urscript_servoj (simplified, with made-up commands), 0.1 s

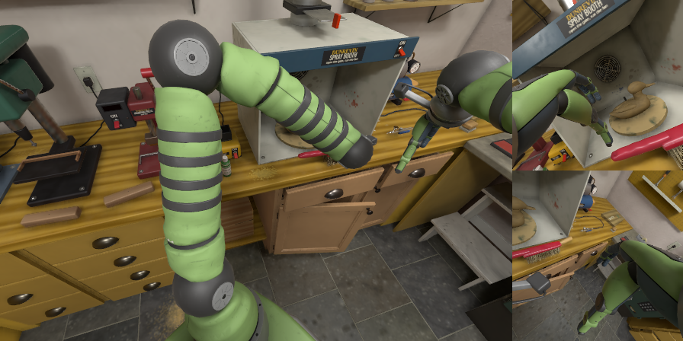R joints -42 28 2 88 -48 58 61, 583 77 232, 0 0 -100, 100 0 0, 118, tips 15 -28 141, 23 110 144, 6 110 144. L joints 8 15 28 127 -106 89 131, 579 348 165, 35 51 -78, -40 -67 -62, 75, tips 15 4 144, 23 -86 144, 6 -86 144. Torso joints 303. Camera 29 57 606, 49 48 -73, 70 -71 0
right: servoj([-0.7379, 0.4808, 0.0311, 1.5310, -0.8348, 1.0037, 1.0669])
right: rq_move(0)
right: set_thumb([0.015, -0.028, 0.141])
right: set_index([0.023, 0.110, 0.144])
right: set_middle([0.006, 0.110, 0.144])
left: servoj([0.1471, 0.2618, 0.4920, 2.2111, -1.8472, 1.5540, 2.2823])
left: rq_move(93)
left: set_thumb([0.015, 0.004, 0.144])
left: set_index([0.023, -0.086, 0.144])
left: set_middle([0.006, -0.086, 0.144])
set_torso([0.303])

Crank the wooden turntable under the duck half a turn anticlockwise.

halt
